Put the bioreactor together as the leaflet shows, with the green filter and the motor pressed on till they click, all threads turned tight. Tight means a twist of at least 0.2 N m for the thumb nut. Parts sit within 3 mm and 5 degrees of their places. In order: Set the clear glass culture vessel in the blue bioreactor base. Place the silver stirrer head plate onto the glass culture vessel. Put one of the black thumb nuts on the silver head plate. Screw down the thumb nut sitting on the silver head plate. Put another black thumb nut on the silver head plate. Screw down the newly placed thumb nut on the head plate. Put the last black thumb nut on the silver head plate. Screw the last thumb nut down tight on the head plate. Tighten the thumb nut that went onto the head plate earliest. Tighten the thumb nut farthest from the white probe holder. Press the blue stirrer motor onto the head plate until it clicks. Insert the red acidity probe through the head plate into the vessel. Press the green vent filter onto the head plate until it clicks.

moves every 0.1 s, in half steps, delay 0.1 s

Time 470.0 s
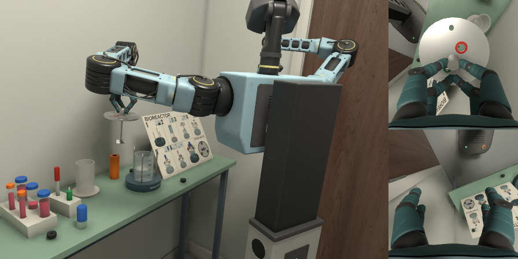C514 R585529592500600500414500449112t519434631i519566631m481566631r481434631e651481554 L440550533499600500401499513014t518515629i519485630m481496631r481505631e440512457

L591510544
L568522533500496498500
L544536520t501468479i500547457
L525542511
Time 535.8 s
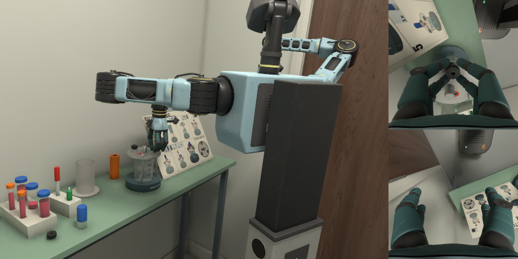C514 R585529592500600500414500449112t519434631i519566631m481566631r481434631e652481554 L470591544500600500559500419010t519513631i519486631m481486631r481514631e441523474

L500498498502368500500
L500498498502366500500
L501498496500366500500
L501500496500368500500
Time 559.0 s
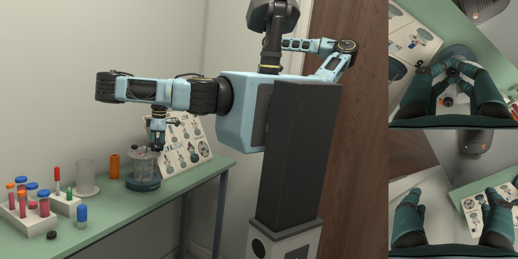C514 R585529592500600500414500449112t519434631i519566631m481566631r481434631e652481554 L470591544500600500494500400000t519501628i519493631m481496630r481505630e440523474

Lt500512503i500494500m500491501r500508501
L503498496500512500500
L501498496m500494501
hold
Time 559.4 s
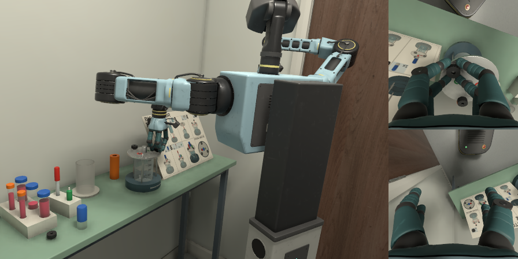C514 R585529592500600500414500449112t519434631i519566631m481566631r481434631e652481554 L470591544500600500467500406009t519513631i519488631m481488631r481512631e440523474

L500496498m500499500
L500484498
L500466498t499506500i500493500m500494500r500506500
L499440494500496500500t499512500i500487500m500487500r500513500e501472496
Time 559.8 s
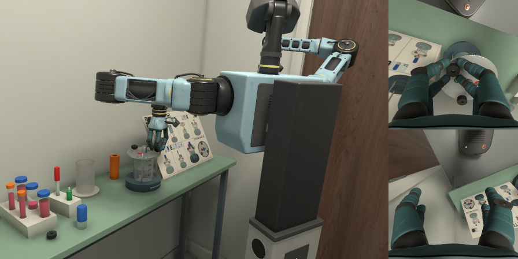C514 R585529592500600500414500449112t519434631i519566631m481566631r481434631e652481554 L470589544500600500467500406011t519514631i519487631m481486631r481514631e440523474

L495422489500490500500t500511500
L489418476500480500500
L483426463500468500500m500497500
L473442448498456500500
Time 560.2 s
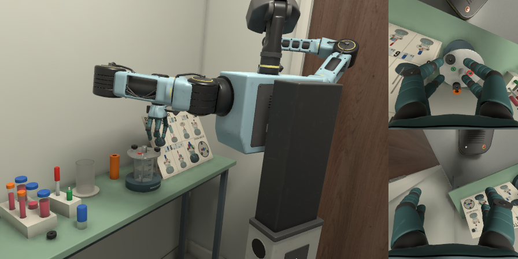C514 R585529592500600500414500449112t519434631i519566631m481566631r481434631e652481554 L469576541500600500474500403034t519526631i519475631m481474631r481525631e440518471

L466460437498444500500
L461476430500430500500
L460488424500418500500
L460496424498408500500
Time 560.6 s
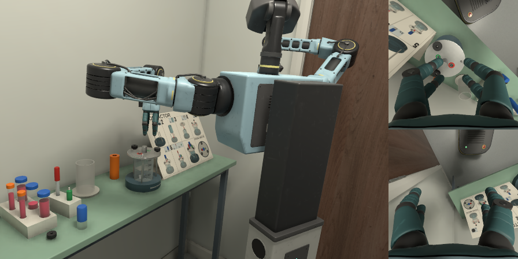C514 R585529592500600500414500449112t519434631i519566631m481566631r481434631e652481554 L462569530500600501511501401035t519526631i519474631m481474631r481526631e439516459

L461498426498402500500
L461500430498400500500
L463500430500402500500
L463500428500402500500
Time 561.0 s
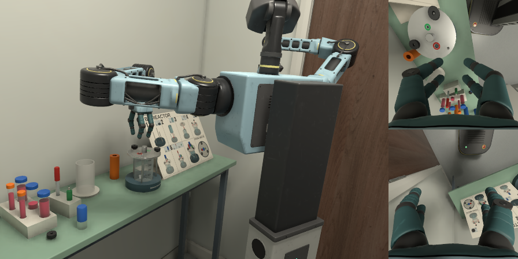C514 R585529592500600500414500449112t519434631i519566631m481566631r481434631e651481554 L455569517500600500567500425035t519526631i519474631m481474631r481526631e441519443

L463498428500402500500
L463498428498400500500
L463500430498400500500
L463500430498400500500
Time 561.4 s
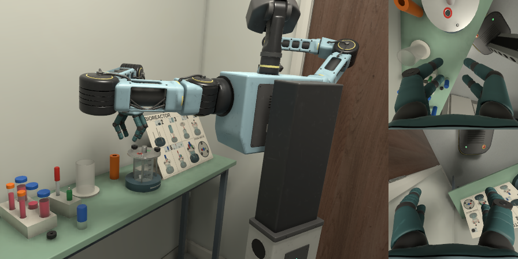C514 R585529592500600500414500449112t519434631i519566631m481566631r481434631e651481554 L448569504500600501598500479035t519526631i519474631m481474631r481526631e446521429

Re498498500 L463498430498402502500e536516440
L463498428498402502500e540520443
L463498430500402502500
L465500431500400500500
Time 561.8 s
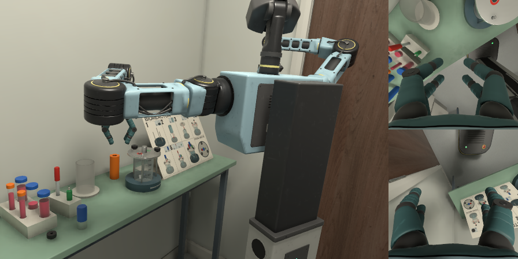C514 R585529592500600500414500449112t519434631i519566631m481566631r481434631e651481554 L441568491500600500592500540035t519526631i519474631m481474631r481526631e453524418

L465500431500400500500
L463500428498402500500
L463500428498402500500e539512465
L463502430498402502500e537512469
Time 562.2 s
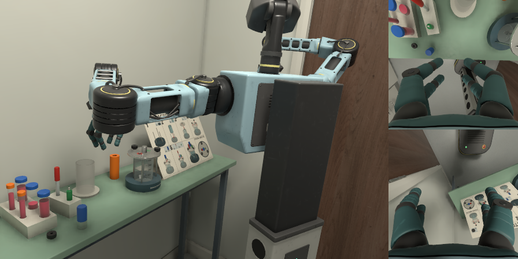C514 R585529592500600500414500449112t519434631i519566631m481566631r481434631e651480554 L434569479501600500550500587035t519526631i519474631m481474631r481526631e461526409

L463504430500400502500e536510473
L465510431500402502500e536508475
L465512431500402500500e533510478
L467518433498402500500e529508482
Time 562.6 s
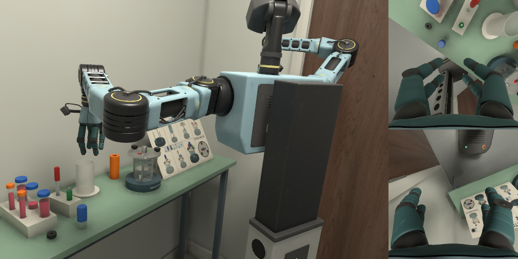C514 R585529592500600500414500449112t519434631i519566631m481566631r481434631e651481554 L427570466500600501490499599035t519526631i519474631m481474631r481526631e468528403

L467522433498402500500e529506482
L468528437498404502500e526502483
L468532439500404502500e522506489
L469538443500404502500e519508490
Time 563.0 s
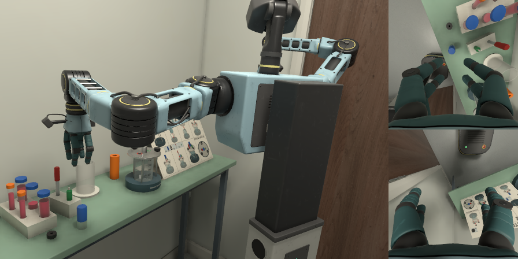C514 R585529592500600500414500449112t519434631i519566631m481566631r481434631e651481554 L421574454500600500434500575035t519526631i519474631m481474631r481526631e473530400

L473544446500404502500e515510494
L476550450500406500500e513506494
L478554455500406500500e508508497
L479556461500410500500e506510499
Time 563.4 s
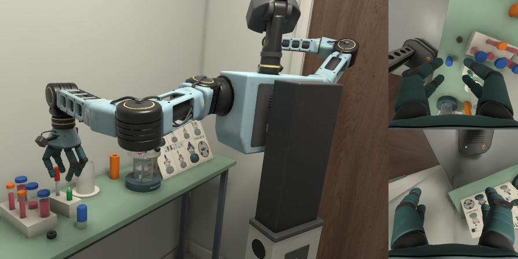C514 R585529592500600500414500449112t519434631i519566631m481566631r481434631e651480554 L416583445500600500403500524035t519526631i519474631m481474631r481526631e476531399

L482562465498412502500e504512501
L486570470498418502500e504514501
L487578474500424502500e500512502
L491588479500434502500e495516505
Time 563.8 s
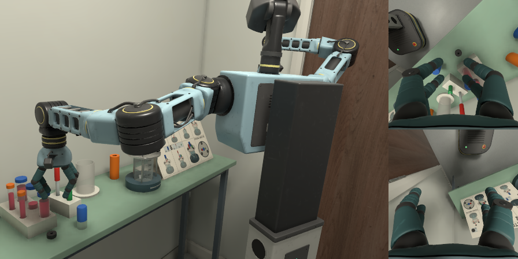C514 R585529592500600500414500449112t519434631i519566631m481566631r481434631e651480555 L412595439500600500405500470035t519526631i519474631m481474631r481526631e477533399

L492592481500444502500e491518509
L496588487500460500500e491516509
L497576492500476500500e488516511
L501556496500488502500
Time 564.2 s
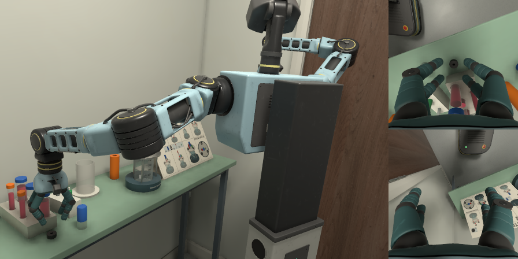C514 R585529592500600500414500449112t519434631i519566631m481566631r481434631e651480554 L411612436501600500420500441035t519526631i519474631m481474631r481526631e475536400

L502538498
L502522498
L502512500
L502506500
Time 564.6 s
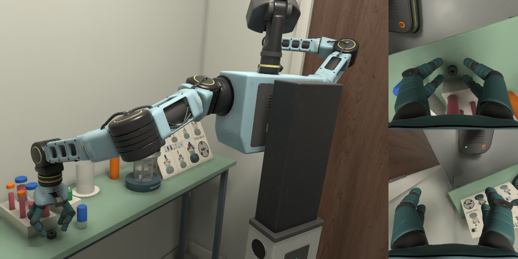C514 R585529592500600500414500449112t519434631i519566631m481566631r481434631e651480554 L410619435500600500422500438035t519526631i519474631m481474631r481526631e474538401

hold
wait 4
L504498501
hold
hold
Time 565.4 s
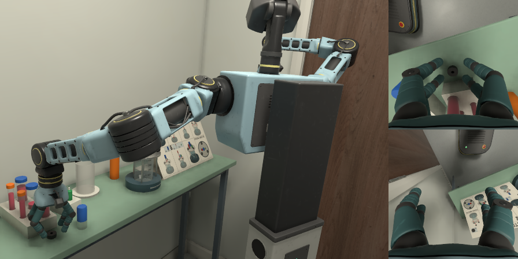C514 R585529592500600500414500449112t519434631i519566631m481566631r481434631e651480554 L411620435500600500422500438035t519526631i519474631m481474631r481526631e474538401

hold
L502514502
L501530504
L502534502
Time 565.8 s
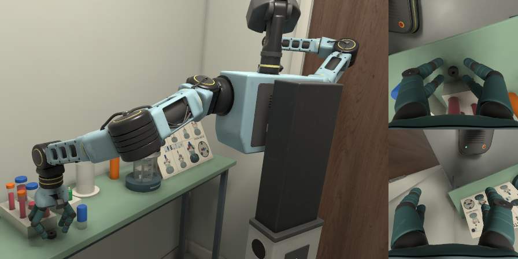C514 R585529592500600500414500449112t519434631i519566631m481566631r481434631e651480554 L411621436500600500422500438035t519526631i519474631m481474631r481526631e474538401

L502530500
L502520498e495510505
L502514500
L502506500
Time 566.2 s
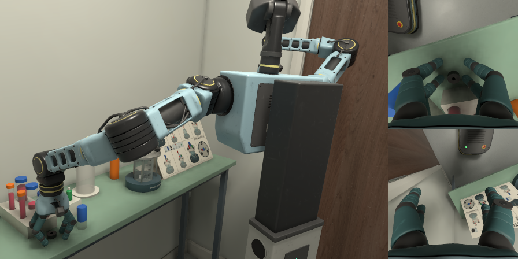C514 R584529592500600500414500449112t519434631i519566631m481566631r481434631e651480554 L411626436500600500422500438035t519526631i519474631m481474631r481526631e472539403

hold
hold
Lt500495500i500505500m500505500r500495500
hold
Lt500495500i500505500m500505500r500495500
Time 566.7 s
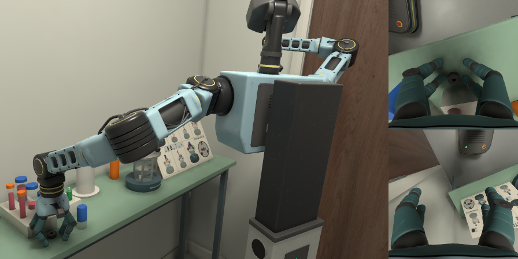C514 R585529592500600500414500449112t519434631i519566631m481566631r481434631e651480554 L411627436500600500422500438031t519524631i519476631m481476631r481524631e472539403

Lt500496500i500505500m500505500r500495500
Lt500491497i500515495m500514495r500485495
Lt500498500i500502500m500502500r500497500
Lt500491497i500515494m500517494r500483494
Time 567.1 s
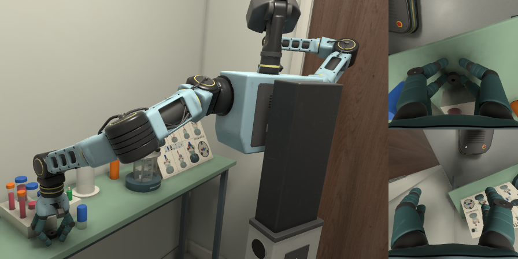C514 R585529592500600500414500449112t519434631i519566631m481566631r481434631e651480554 L411627436500600500422500438013t519516630i519486629m481481630r481519631e472539403

Lt500503502i500495502m500501501r500499501
Lr500499500
Lt500505502
hold
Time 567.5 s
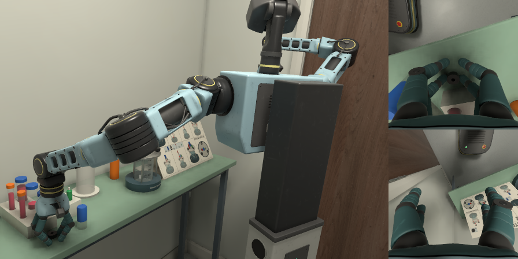C514 R585529592500600500414500449112t519434631i519566631m481566631r481434631e651480554 L411627436500600500422500438016t519517631i519485630m481480632r481520632e472539403

Lm500503499
L502496498r500497499
L502484500
L502466500m500503499
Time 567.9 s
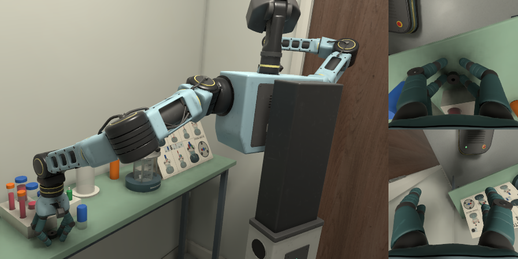C514 R585529592500600500414500449112t519434631i519566631m481566631r481434631e651480554 L411627436500600500422500438019t519518631i519482631m481481632r481520632e472539403

L504440503
L505418507m500504499r500496499e520488485
L511404512500498498500e522490485
L514400518500496498500e516486488
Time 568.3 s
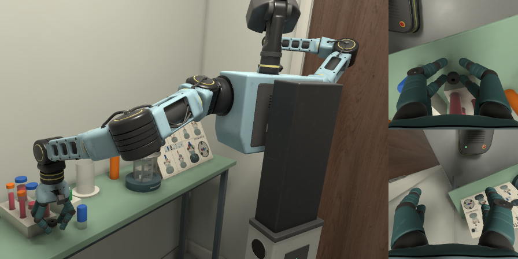C514 R584529592500600500414500449112t519434631i519566631m481566631r481434631e651480554 L411615437499600500422499438019t519518631i519482631m481481632r481519631e474537401

L519402527e513488490
L522408535500496500500m500505499r500495499
L527414542500496500500m500505498r500495498
L532420549500494498500
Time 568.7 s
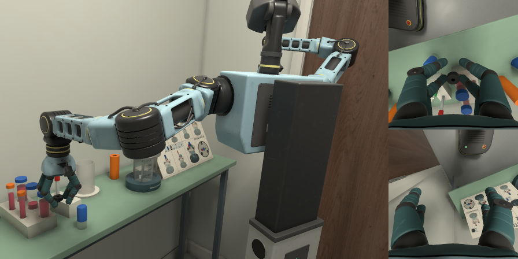C514 R585529592500600500414500449112t519434631i519566631m481566631r481434631e651480554 L414598442499600500423499436019t519518631i519482631m481481632r481519632e477535399

L538426560500494498500r500495498e489494505
L543432568500494498500e485500508
L548436575500494498500e478500511
L550442581500494498500m500506499r500494499e470498516
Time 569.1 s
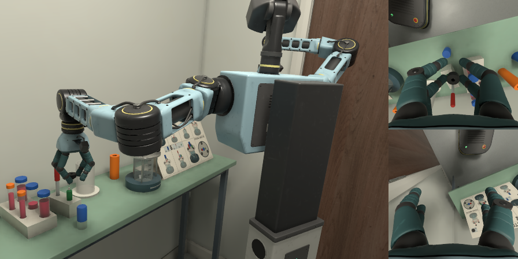C514 R585529592500600500414500449112t519434631i519566631m481566631r481434631e651480554 L421585453500600500426500433019t519518631i519482631m481481631r481519631e476534399

L555450588500494500500e461494523
L558456595502494500500e454492530
L563462603502494498500m500506498r500494498e442486541
L568468608502494498500e435480550
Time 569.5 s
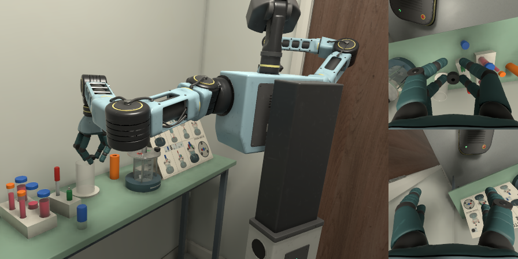C514 R585529592500600500414500449112t519434631i519566631m481566631r481434631e651480554 L430576469499600500428499430019t519518631i519482631m481481631r481519631e470533403

L571474615502492498500e427474563
L575478619502492498500m500507498r500493498e421464578
L576484623502492498500e421460594
L580490624502494498500
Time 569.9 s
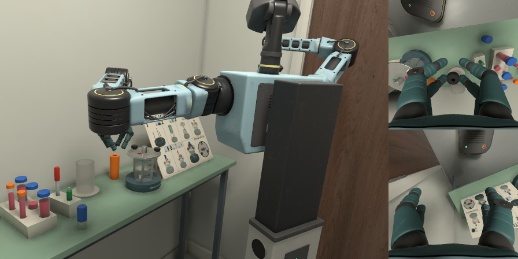C514 R585529592500600500414500449112t519434631i519566631m481566631r481434631e651480554 L443571490499600499432499427019t519518631i519482631m481481631r481519631e457528413

L577498621502494498500
L573508615502494498500
L562522597
L550536575502496498500
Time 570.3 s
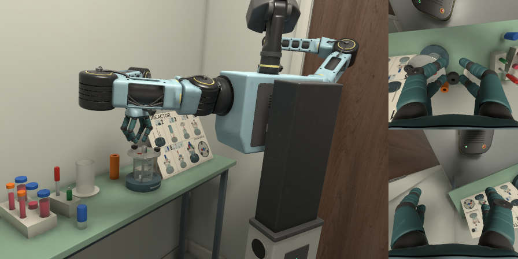C514 R585529592500600500414500449112t519434631i519566631m481566631r481434631e651480554 L456572512500600499434499425019t519518631i519482631m481481631r481519631e444520434

L536548549m500508498r500492498
L522554529
L512550514
L505538505
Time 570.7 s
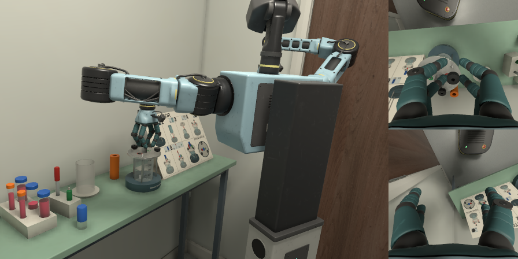C514 R585529592500600500414500449112t519434631i519566631m481566631r481434631e652480554 L461580521500600499435500424019t519518631i519482631m481481631r481519631e440518447

L502526500m500508497r500492497
L500516500
hold
hold
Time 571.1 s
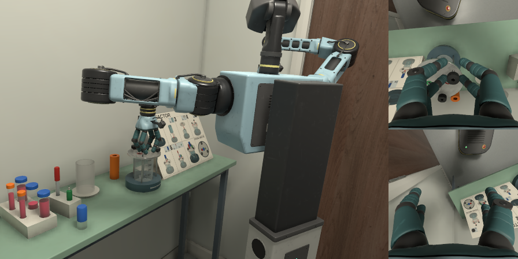C514 R585529592500600500414500449112t519434631i519566631m481566631r481434631e651480554 L462585521500600500435500424019t519518631i519482631m481481631r481519631e440519449

hold
hold
Lm500509498r500491498
L500500498
Lm500509497r500491497
Lr500491497
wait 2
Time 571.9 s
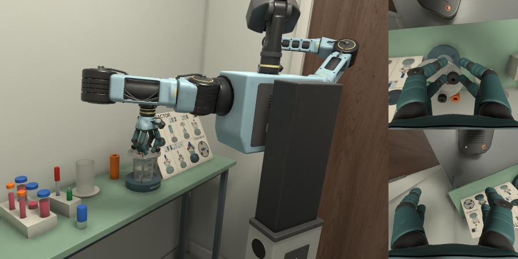C514 R585529592500600500414500449112t519434631i519566631m481566631r481434631e651480554 L462586522500600500435500424019t519518631i519482631m481481631r481519631e440519449

L498506500
L496512501e499496504
L496518501e499498508
L498520500r500490497e499500506
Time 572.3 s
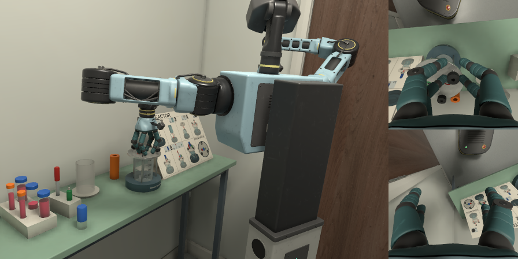C514 R585529592500600500414500449112t519434631i519566631m481566631r481434631e651480554 L461587522501600500435500424019t519518631i519482631m481481631r481519631e440519449

Lm500510497
L500508498
hold
hold
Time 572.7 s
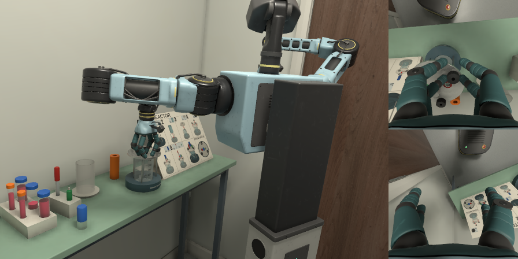C514 R585529592500600500414500449112t519434631i519566631m481566631r481434631e651480554 L461589522500600500435500424019t519518631i519482631m481482631r481518631e440520450

hold
Lt500506500i500494500m500503498r500497497
Lm500502498r500498497
Lm500501498r500499498
Lm500501498r500500498
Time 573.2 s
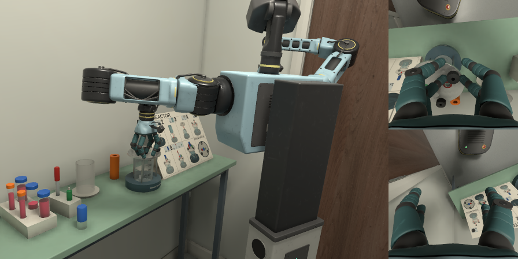C514 R585529592500600500414500449112t519434631i519566631m481566631r481434631e651480554 L461590522500600500435500424029t519523631i519477631m481481630r481519630e440520450

Lm500500499r500500499
Lr500501500
Lm500499500r500502501
L502498498m500498500r500503501
Lm500498501r500503502
Lm500497501r500503501
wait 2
L489504509t500494500i500505500m500503501r500496500
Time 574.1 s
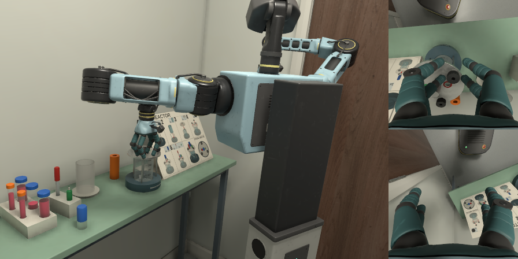C514 R585529592500600500414500449112t519434631i519566631m481566631r481434631e651480554 L461589522500600500435500424031t519524631i519476631m481477630r481524631e440520450

L477506519500500502500
L480506517t500494500i500505500m500504501
Lt500494500i500505500m500505500r500496500
Lt500494500i500505500m500506500r500496501
